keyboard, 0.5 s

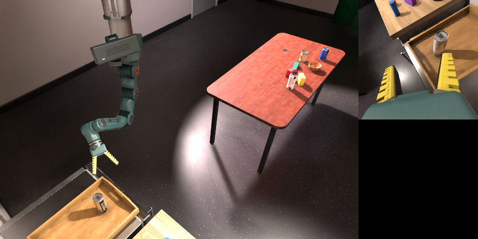R -405 1137 811, 39 65 -66, -86 0 -50, 92. Base. Camera 1437, -1 69 72, 100 2 0

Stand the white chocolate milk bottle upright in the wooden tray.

B -55 47 5.1
